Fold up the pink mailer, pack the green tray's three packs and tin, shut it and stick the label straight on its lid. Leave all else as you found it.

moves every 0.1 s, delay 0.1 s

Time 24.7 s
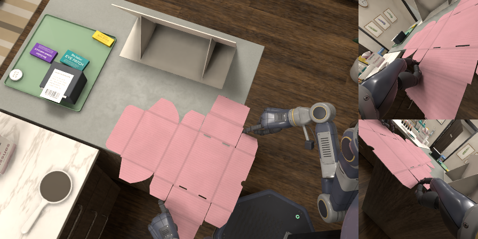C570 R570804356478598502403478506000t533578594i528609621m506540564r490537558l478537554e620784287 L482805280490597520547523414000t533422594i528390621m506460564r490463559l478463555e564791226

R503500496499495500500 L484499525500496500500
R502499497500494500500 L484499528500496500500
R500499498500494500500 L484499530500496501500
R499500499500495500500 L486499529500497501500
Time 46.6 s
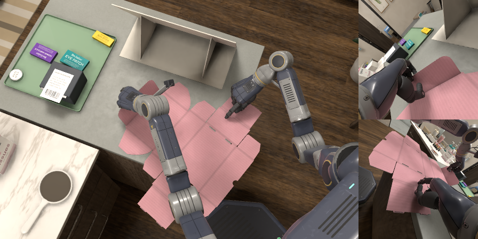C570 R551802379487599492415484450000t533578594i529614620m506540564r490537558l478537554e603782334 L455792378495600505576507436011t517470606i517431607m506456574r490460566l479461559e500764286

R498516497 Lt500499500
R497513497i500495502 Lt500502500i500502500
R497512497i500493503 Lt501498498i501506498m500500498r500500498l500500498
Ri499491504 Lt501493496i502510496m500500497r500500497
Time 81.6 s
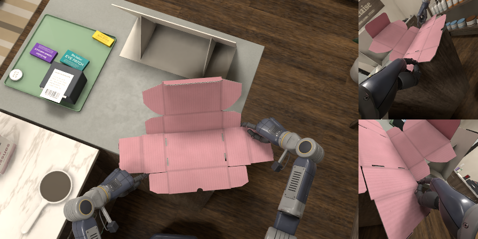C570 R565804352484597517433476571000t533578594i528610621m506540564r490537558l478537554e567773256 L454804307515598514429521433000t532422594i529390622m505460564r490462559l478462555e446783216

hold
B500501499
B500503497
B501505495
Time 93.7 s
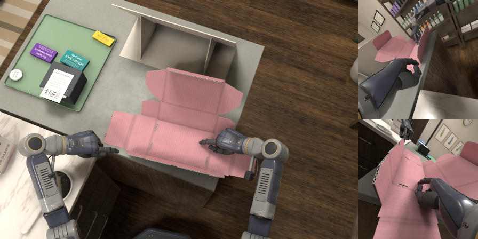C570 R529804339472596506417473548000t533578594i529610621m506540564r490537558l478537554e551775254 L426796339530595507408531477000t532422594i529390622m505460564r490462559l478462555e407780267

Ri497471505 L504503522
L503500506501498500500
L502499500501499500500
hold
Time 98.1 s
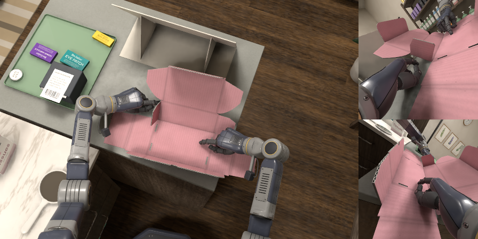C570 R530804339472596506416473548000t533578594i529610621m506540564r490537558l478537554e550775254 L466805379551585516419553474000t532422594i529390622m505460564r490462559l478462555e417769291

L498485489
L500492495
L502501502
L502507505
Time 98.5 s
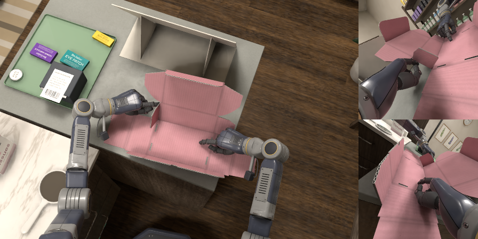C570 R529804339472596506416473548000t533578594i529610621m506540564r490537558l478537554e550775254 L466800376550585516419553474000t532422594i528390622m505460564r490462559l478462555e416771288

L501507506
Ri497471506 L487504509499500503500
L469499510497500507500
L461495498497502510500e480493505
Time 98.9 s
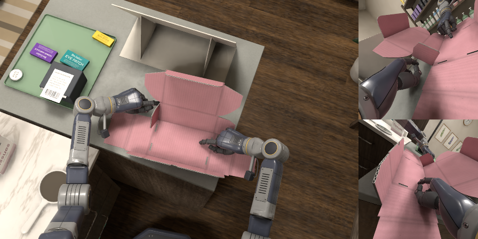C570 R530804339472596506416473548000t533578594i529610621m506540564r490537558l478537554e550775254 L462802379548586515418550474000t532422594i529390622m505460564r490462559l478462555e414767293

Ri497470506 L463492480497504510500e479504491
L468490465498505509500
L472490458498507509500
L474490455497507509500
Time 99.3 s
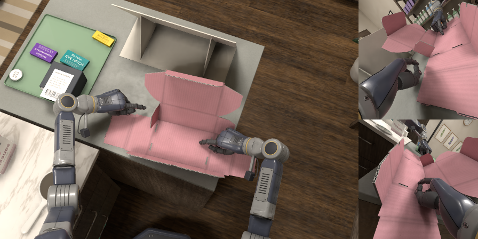C570 R529804339472596506416473548000t533578594i529610621m506540564r490537558l478537554e551775254 L445799369536593510410537478000t532422594i529390622m505460564r490462559l478462555e407771285

L476490456497507508500
Ri498470505 L484494470498505505500
L495498488
hold
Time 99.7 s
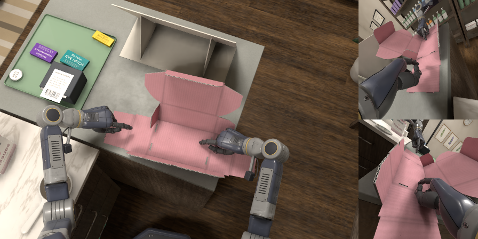C570 R529804339472596506416473548000t533578594i528610621m506540564r490537558l478537554e551775254 L436796354528596506405528484000t532422594i529390622m505460564r490462559l478462555e405775279

Ri498470505
L500499498
L494497483499502502500
L486495463499503504500
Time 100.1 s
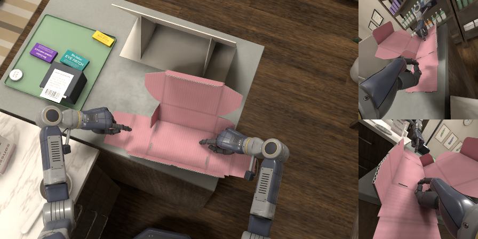C570 R529804339472596506416473548000t533578594i529610621m506540564r490537558l478537554e551775254 L436796353527596504405528485000t532422594i529390622m505460564r490462559l478462555e404776277

L487497451
L493500449500501501500
L508502459499501503500
L524503475498501506500
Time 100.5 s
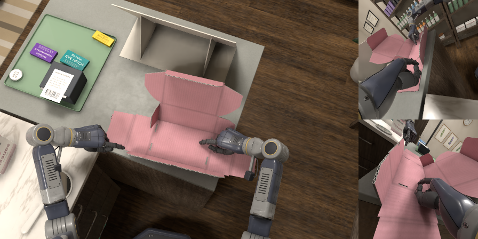C570 R529804339472596506416473548000t533578594i529610621m506540564r490537558l478537554e551775254 L431795333524597504404524487000t532422594i529390622m505460564r490462559l478462555e409782263

L526499500498502506500
Ri498471505 L519493523499504503500
L517492535500505501500
L522495535500506500500
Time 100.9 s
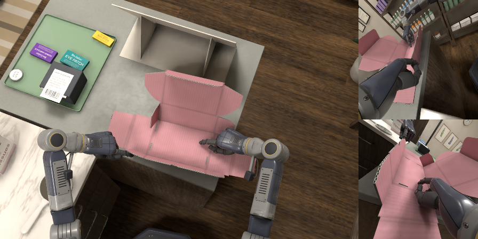C570 R529804339472596506416473548000t533578594i529610621m506540564r490537558l478537554e551775254 L440794336517598501402517491000t532422594i529391622m505460564r490462559l478462555e408780271

L530499528500508500500
L536503519501509500500i499498499
L536504504501510500500
L533504490501510499500i500497498
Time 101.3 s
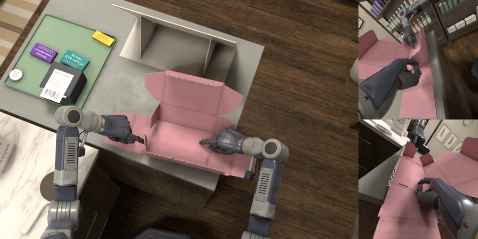C570 R529804339472596506416473548000t533578594i529610621m506540564r490537558l478537554e551775254 L453794346517599499402517503000t532422594i529392622m505460564r490462559l478462555e409774282

L527505480500509499500e504504494
L519506475500507500500i501497498
L498496486500501500500i500498499
L475485501500493500500i500499500
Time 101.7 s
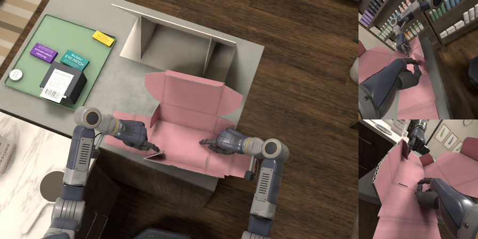C570 R529804339472596506416473548000t533578594i529610621m506540564r490537558l478537554e550775254 L463796338517598497403518515000t532422594i528390620m505460564r490462559l478462555e411776279

L459485503500490500500
L455493493500491500500i501500501
L465501476500494500500i501501501
L481507461
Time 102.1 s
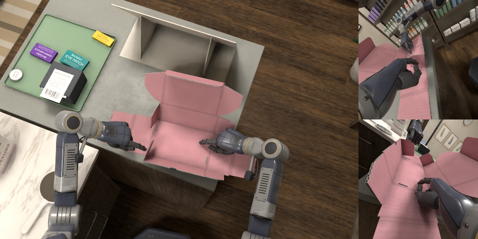C570 R529804339472596506416473548000t533578594i529610621m506540564r490537558l478537554e551775254 L445791337518598500402518502000t532422594i529389621m505460564r490462559l478462555e408779271

L501508460i500501500
L517506468499500501500
L525500485
L525494503
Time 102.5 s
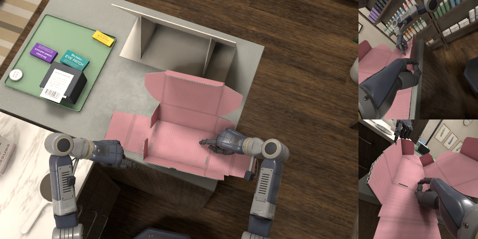C570 R529804339472596506416473548000t533578594i529610621m506540564r490537558l478537554e551775254 L447794321518598500402518501000t532422594i529390621m505460564r490462559l478462555e412784260

L518490516500500500500
L511488522
L505492513
L500499497
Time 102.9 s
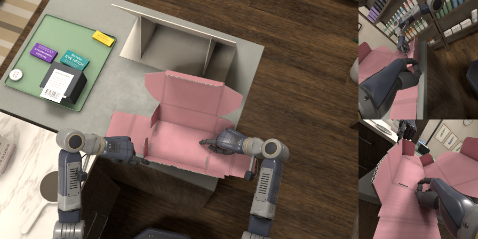C570 R529804339472596506416473548000t533578594i529610621m506540564r490537558l478537554e551775254 L454789328517599500401517501000t532422594i529390621m505460564r490462559l478462555e411781268

L493503490
Ri497471506 L486504491
L473502499
L461501508
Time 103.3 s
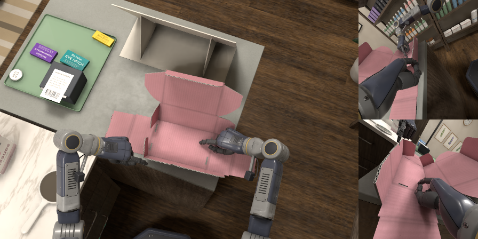C570 R529804339472596506416473548000t533578594i529610621m506540564r490537558l478537554e551775254 L449791325518598500402518501000t532422594i529390621m505460564r490462559l478462555e410782264

L467503522500501502500
L482505535500502505500
L498506543500503508500
L508507546500503509500
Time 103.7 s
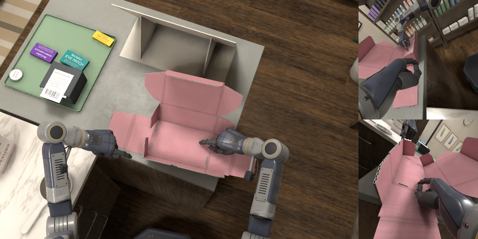C570 R529804339472596506416473548000t533578594i529610622m506540564r490537558l478537554e551775254 L437792337513599499401513503000t532422594i529390621m505460564r490462559l478462555e405776276

Ri498471505 L512508547501503509500
L512508546501503508500
Ri497471505 L510511530
Ri497471505 L507515511e500495505
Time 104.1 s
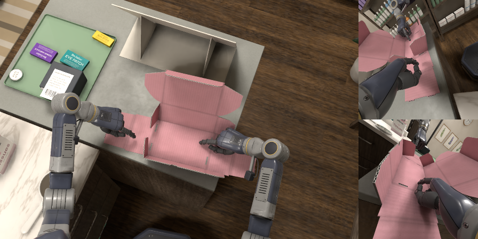C570 R529804339472596506416473548000t533578594i529610621m506540564r490537558l478537554e551775254 L441796356501600499400501507000t532422594i529390621m505460564r490462559l478462555e406766292

L504517500501500498500
L503517498
L503514499500500499500
L504512499500500501500i499502501
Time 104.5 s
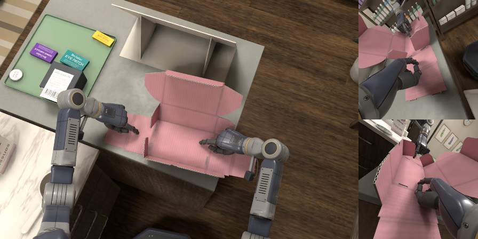C570 R529804339473596506416473548000t533578594i528609622m506540564r490537558l478537554e550775254 L442801357505600500400505507000t532422594i529388620m505460564r490462559l478462555e405767291

hold
Ri499472505
L504510498i499503502
R502509498
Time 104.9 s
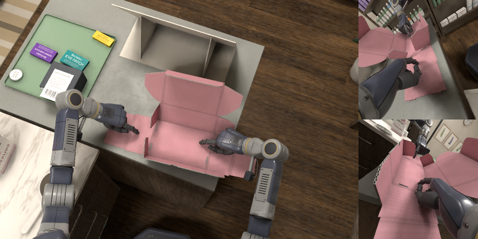C570 R529804339472596506416473548000t533578594i528609622m506540564r490537558l478537554e550775254 L442801358508600499401508507000t532422594i530389620m505460564r490462559l478462555e405767291

R502502499 Li498504502
R503496500i499473504
R504492500
R513490494497505498500i498483501 Li497507503
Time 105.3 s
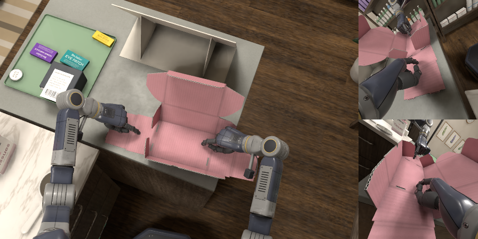C570 R530801339475597503415477548000t533578594i528591626m506540564r490537558l478537554e551774256 L443801358508600499401508508000t532422594i530387620m505460564r490462559l478462555e405767291

R524488487497511501500i499495501 Li497508503
R529486483497515504500i501514499
R529486482497515504500i501522497 Li497509504
R528489484496513507500i501521495e505503487
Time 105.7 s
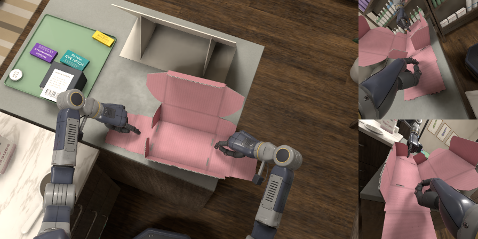C570 R541795333472596505428476564000t533578594i528597625m506540564r490537558l478537554e551777249 L443801358508600499401508508000t532422594i529388620m505460564r490462559l478462555e405767290

R526493487494510510500 Li497509504
R526495489493508512500 Li497510503
R526495489494508512500
R525496489494508512500i500501500
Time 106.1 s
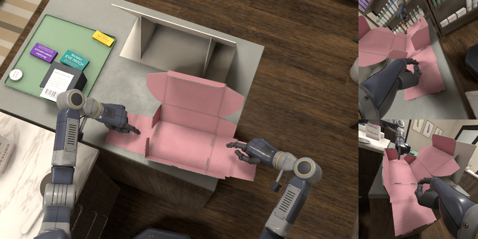C570 R551792327456590501442471576000t533578594i529609621m506540564r490537558l478537554e554776246 L443801357508600499401508508000t532422594i529388621m505460564r490462559l478462555e405767290

R524495489494507512500 Li497510503
R516496493496505508500 Li497510504
R506499497498502503500 Li497511504
hold
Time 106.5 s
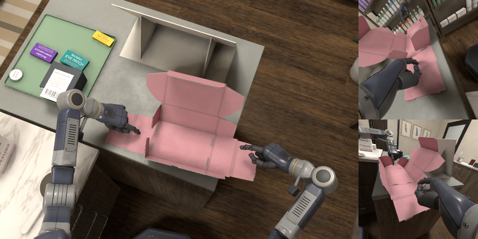C570 R558790324446584500452469582000t533578594i529610621m506540564r490537558l478537554e556776246 L443801357508600499401508508000t532422594i529388621m505460564r490462559l478462555e405767290

Li497511504
Li497512504
Rt499496505i499499500m500499502r500500501
Rt497476522i497498501m500498516r500498508l501498503
Rt492448531i494497502m499519548r499505539l501496521 Li497513504
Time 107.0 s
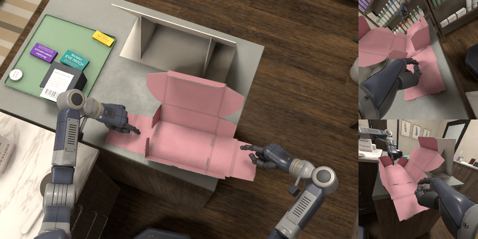C570 R558790324446584500452469582000t532573601i528609622m506539568r490537560l478537555e557776246 L443801357508600499401508508000t532422594i529389621m505460564r490462559l478462555e405767291

Rt486424525i493496503m499549557r497538561l499514547
Rt486439512i495497502m499561544r497561553l493552550 Li497513504
Rt489455498m499545516r498565526l493567528 Li497513504
Rm500524501l497550505
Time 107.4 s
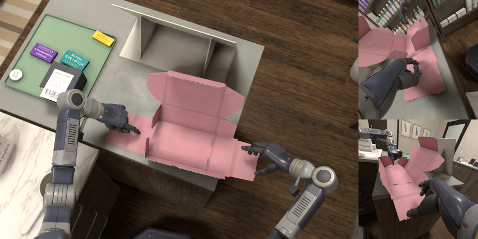C570 R558790324446584500452469582086t518499626i521605625m504594627r487589624l474578610e557776246 L443801357508600499401508508000t532422594i529389621m505460564r490462559l478462555e405767291

Rm500513499r500517498l499525493 Li497514504
Rr500506499l500510496
Rl499506497
R499500501500500501500
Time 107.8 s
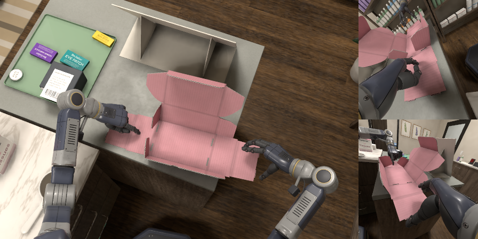C570 R558790324446584500452469582096t515488623i521604625m504606626r487607622l472603603e557776246 L443801357508600499401508508000t532422594i529389621m505460564r490462559l478462555e405767291

R500499511499502506500 Li497514504
R501498523499504512500
R502497529499506516500
R501497530498507517500
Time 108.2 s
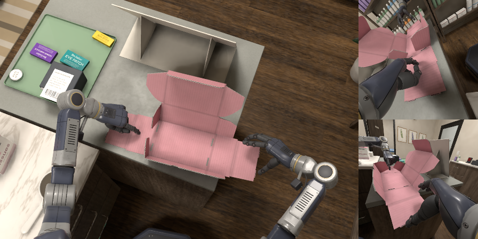C570 R558789332433574502462463585096t515488623i521604625m504607626r487607622l472605602e559772251 L443801357508600499401508508000t532422594i529390621m505460564r490462559l478462555e406767291

R500497530498506516500
R500497530498506516500
R494499528499505514500 Li497515504
R485503524499502510500
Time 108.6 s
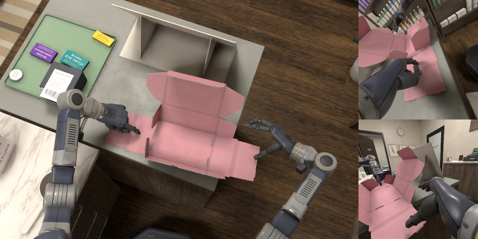C570 R557787345417556506478458588096t515488623i521604625m504607626r487607622l472605602e560766261 L443801357508600499401508508000t532422594i529390621m505460564r490462559l478462555e405767290

R475507518499498505500
R467510513500496502500
R463508510
R463504509500499500500
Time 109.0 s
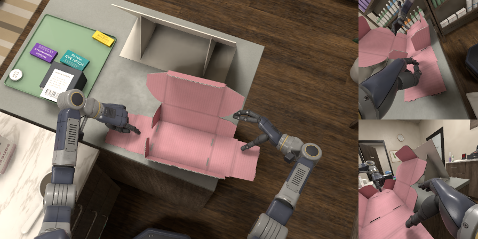C570 R544791352414552503477458588096t515488623i521604625m504607626r487607622l472605602e556766265 L443801357508600499401508508000t532422594i529390621m505460564r490462559l478462555e406767290

R469500503
R476500496
R484501489i501503499
R491501484e494514482
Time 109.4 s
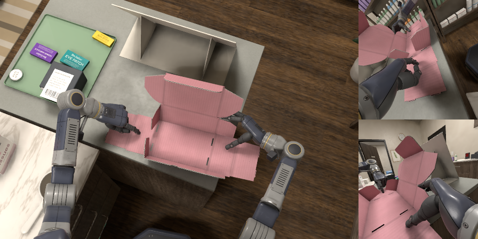C570 R533791351415552502477458588096t516488623i521604625m504607626r487607622l472605602e549772261 L443801357508600499401508508000t532422594i529390621m505460564r490462559l478462555e405767290

R494501482i501503499e496513481
R494501482e494511483
R496505487 Li496516505
R498509495
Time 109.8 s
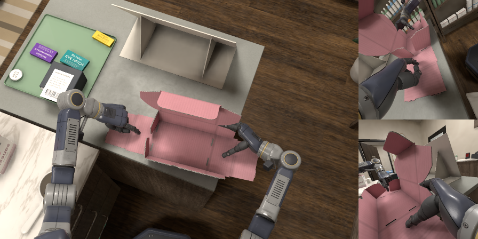C570 R531792344414552503477458588096t516488623i522608624m504607626r487607622l472605602e547776254 L443801357508600499401508508000t532422594i529390621m505460564r490462559l478462555e406767290

R499511499
R498513499t497499500
R497513499t494498499i499498501 Li497516504
Rt489496499
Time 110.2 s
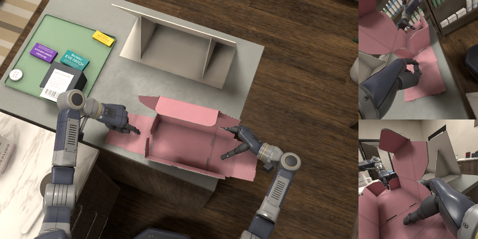C570 R532794344414552502477458588096t525492624i521607624m504607626r487607622l472605602e548776254 L443801357508600499401508508000t532422594i528390622m505460564r490462559l478462555e406767291

Rt486494498
Rt485493497
Rt483493497
Rt481492496
Rt479492495
Rt477491495 L500506500
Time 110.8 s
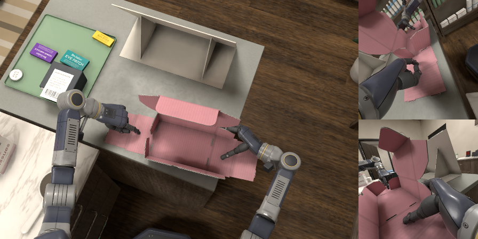C570 R532794344414552501477459588096t524491624i521606624m504607626r487607622l472605602e548776254 L443801357508600499401508508000t532422594i528390621m505460564r490462559l478462555e406767291

Rt477491494 L502500501
Rt477490494i501499500 L503495502i498515504
Rt473491493 L501491503i498512503
Rt472491493i501500500 L485493505501500502500i499510502
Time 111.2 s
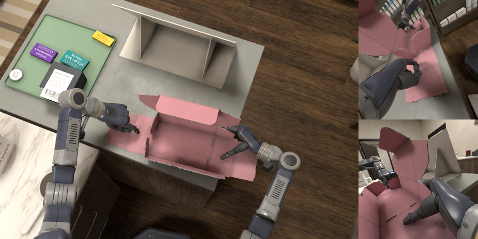C570 R532794344414551501477460589096t524490624i521605624m504607626r487607622l472605602e548776254 L444799358506600499400506508000t532422594i527401625m505460564r490462559l478462555e406766292

Rt470492493 L465496508501500500500i501496499
Rt470491492 L453499510500500499500i502490498
L452500511500501498500i502488497
L452500511500501498500i502489497
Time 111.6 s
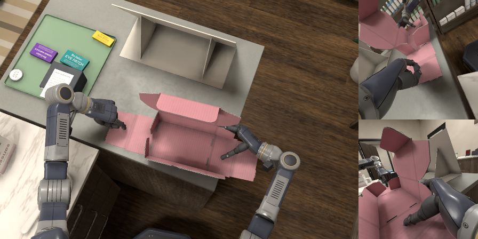C570 R531793344414551501477460589096t521489623i521606624m504607626r487607622l472605602e548776254 L429798362506600499401506508000t532422594i527399624m505460564r490462559l478462555e400761295

Rt471491492 L454500510500501498500
L470503506
Rt470491491 L491507502
Rt469491491 L503510500
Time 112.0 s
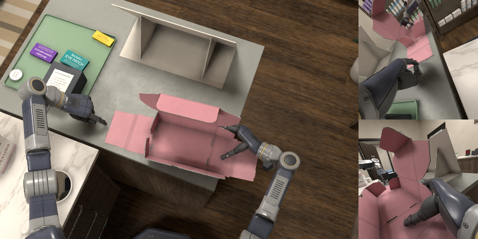C570 R531793344414552501477461589096t521488623i521606624m504607626r487607622l472605602e548776254 L413799366510600499401510509000t532422594i529390622m505460564r490462559l478462555e395754299

Ri500499500 L505510499
Rt470490490 L503506499
Ri499498500 L502503499
R499511498t470490490 L505502498
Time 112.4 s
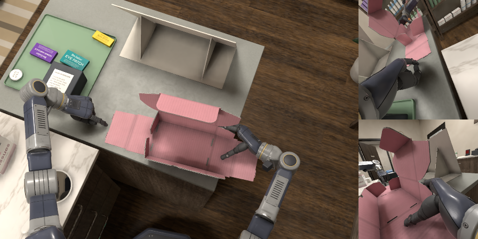C570 R531793344414551501477461589096t520489623i521604624m504607626r487607622l472605602e547776254 L413802366510600500401510509000t532422594i529390621m505460564r490462559l478462555e396755298

Rt468490489i499497501 L510502497
Ri500495502 L513502497
Ri500493502 L513502497
Ri500495501 L510502498
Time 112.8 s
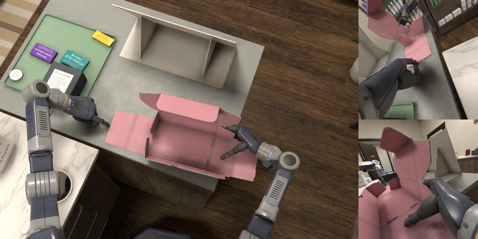C570 R531793344414551501478461589096t520488623i520601625m504607626r487607622l472605602e547776254 L416802365510600500401510509000t532422594i529391622m505460564r490462559l478462555e397757297

Rt469490489 L507503498i500498499
Ri501497501 L505502499
Ri501495502 L505499499
L504496499i501494498
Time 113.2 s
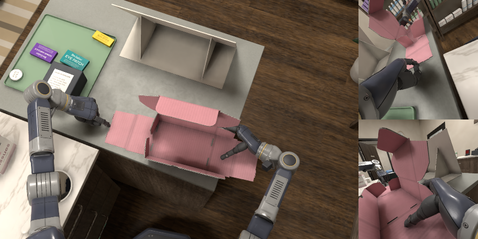C570 R531793344414551501477461589096t519487623i521599626m504607626r487607622l472605602e547776254 L417801364510599499401510509000t532422594i528395623m505460564r490462559l478462555e397757297

Rt470490489i500497500 L504493499i501493497
Ri500500499 L503490499
Rt470490490i500502499 L504489499i501492497
Rt472489490i500503499 L504491499i501490496
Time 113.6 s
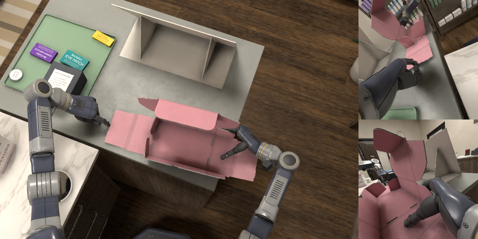C570 R531793344414551501478461589096t520487623i521596626m504607626r487607622l472605602e547776254 L418798364509600499401509509000t532422594i528395622m505460564r490462559l478462555e397757297

Li501490496
Rt471490490 Li501489496
Ri500499501
Rt470490490i500498501 Li501489496
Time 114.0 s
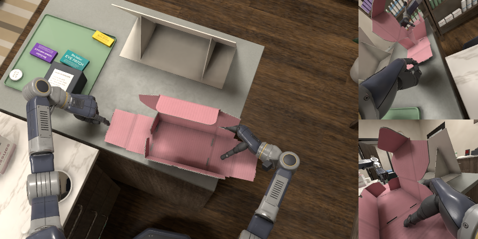C570 R531793344414552501478461589096t520487623i521599625m504607626r487607622l472605602e547776254 L417797364509600500401509509000t532422594i528394622m505460564r490462559l478462555e397757297

Ri500497501 L507495498
L512489497499500499500i502489496
L521490495499500495500i502488495
L529495492499500491500i502486495
